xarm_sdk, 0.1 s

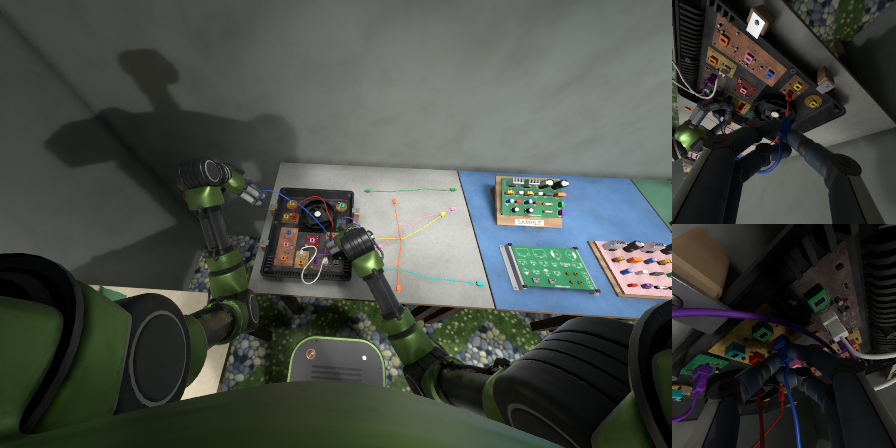R 477 49 51, 17 54 -83, -84 52 17, 0, tips 0 -10 147, 12 11 144, -12 -2 138. L 560 276 199, 18 -50 -85, 84 53 -14, 0, tips 0 10 146, 12 -11 144, -12 1 138. Base. Camera 99 5 802, 52 3 -85, 6 -100 0
right.set_servo_cartesian([476.6, 49.2, 50.8, 168.7, 32.5, -128.1])
right.set_gripper_position(0)
right.move_thumb(0.0, -9.9, 146.7)
right.move_index(11.5, 11.0, 144.4)
right.move_middle(-11.5, -2.0, 138.3)
left.set_servo_cartesian([560.3, 276.0, 198.9, -170.9, 30.6, 126.9])
left.set_gripper_position(0)
left.move_thumb(0.0, 9.9, 146.1)
left.move_index(11.5, -10.9, 144.1)
left.move_middle(-11.5, 1.4, 137.9)
base.move(0.0, 0.0, 0.0)

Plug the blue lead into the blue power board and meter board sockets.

right.set_servo_cartesian([476.4, 49.8, 38.6, 169.0, 32.2, -126.8])
right.move_thumb(0.0, 9.1, 138.1)
right.move_index(11.5, -14.6, 129.9)
right.move_middle(-11.5, -4.9, 135.9)
left.set_servo_cartesian([561.2, 276.1, 198.7, -171.0, 30.5, 126.9])
left.move_thumb(0.0, -10.0, 137.0)
left.move_index(11.5, 11.2, 132.3)
left.move_middle(-11.5, 4.9, 136.0)
